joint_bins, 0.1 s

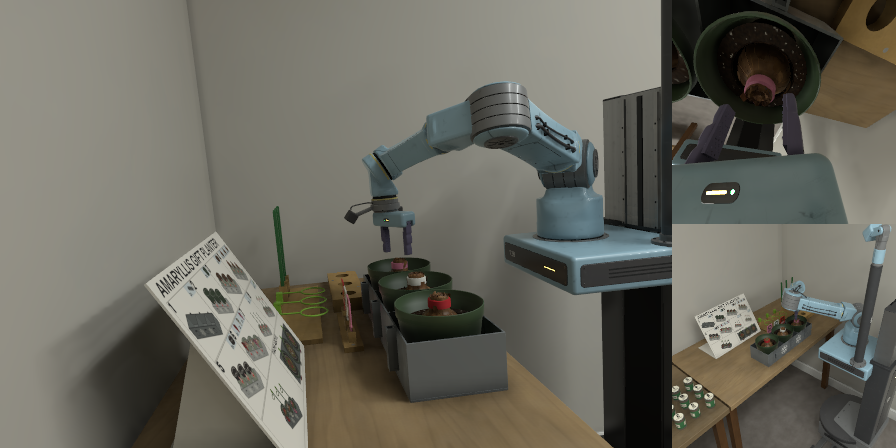R joints -49 74 -82 117 52 91 56, 511 2 168, 0 1 -100, 54 -84 0, 60. Torso joints 580. Base. Camera 684 1058 369, -5 -99 -12, -99 6 -9

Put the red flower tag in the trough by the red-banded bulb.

129 127 129 125 126 127 117 213 128 128 128 128
